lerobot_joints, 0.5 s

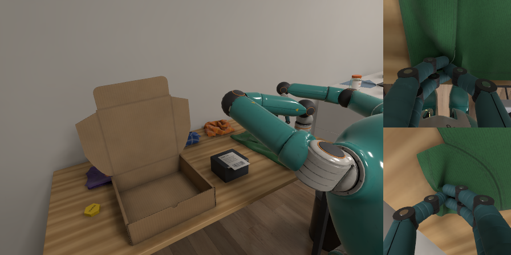R joints 104 64 -59 79 87 -97 -18, 613 -253 819, 0 1 -100, 54 84 1, 0, tips 0 -8 145, 12 2 146, -12 4 146. L joints 137 39 -86 122 -77 76 17, 329 -30 827, 0 0 -100, -7 -100 0, 0, tips 0 5 146, 12 -6 148, -12 -1 146. Torso joints 323. Base. Camera -165 726 1362, 82 -42 -39, -49 -87 -9
{"right_j1.pos": 104.5, "right_j2.pos": 63.5, "right_j3.pos": -58.8, "right_j4.pos": 79.4, "right_j5.pos": 87.3, "right_j6.pos": -97.2, "right_j7.pos": -18.3, "right_grip.pos": 0, "right_thumb_x.pos": 0.0, "right_thumb_y.pos": -8.4, "right_thumb_z.pos": 145.2, "right_index_x.pos": 11.5, "right_index_y.pos": 1.8, "right_index_z.pos": 146.3, "right_middle_x.pos": -11.5, "right_middle_y.pos": 3.9, "right_middle_z.pos": 146.2, "left_j1.pos": 136.8, "left_j2.pos": 38.6, "left_j3.pos": -86.5, "left_j4.pos": 122.4, "left_j5.pos": -77.0, "left_j6.pos": 75.9, "left_j7.pos": 17.1, "left_grip.pos": 0, "left_thumb_x.pos": 0.0, "left_thumb_y.pos": 4.7, "left_thumb_z.pos": 145.8, "left_index_x.pos": 11.5, "left_index_y.pos": -5.7, "left_index_z.pos": 147.5, "left_middle_x.pos": -11.5, "left_middle_y.pos": -0.6, "left_middle_z.pos": 146.0, "t1.pos": 322.7, "forward.pos": 0.0, "left.pos": 0.0, "turn_left.pos": 0.0}

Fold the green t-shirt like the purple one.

{"right_j1.pos": 104.5, "right_j2.pos": 63.5, "right_j3.pos": -58.8, "right_j4.pos": 79.4, "right_j5.pos": 87.3, "right_j6.pos": -97.2, "right_j7.pos": -18.2, "right_grip.pos": 0, "right_thumb_x.pos": 0.0, "right_thumb_y.pos": 18.6, "right_thumb_z.pos": 128.6, "right_index_x.pos": 11.5, "right_index_y.pos": -19.5, "right_index_z.pos": 134.0, "right_middle_x.pos": -11.5, "right_middle_y.pos": -16.8, "right_middle_z.pos": 134.6, "left_j1.pos": 137.6, "left_j2.pos": 39.9, "left_j3.pos": -87.0, "left_j4.pos": 123.3, "left_j5.pos": -76.3, "left_j6.pos": 75.4, "left_j7.pos": 16.5, "left_grip.pos": 40, "left_thumb_x.pos": 0.0, "left_thumb_y.pos": 34.3, "left_thumb_z.pos": 145.4, "left_index_x.pos": 11.5, "left_index_y.pos": -32.7, "left_index_z.pos": 146.6, "left_middle_x.pos": -11.5, "left_middle_y.pos": -33.1, "left_middle_z.pos": 146.8, "t1.pos": 322.3, "forward.pos": 0.1, "left.pos": 0.0, "turn_left.pos": 0.0}
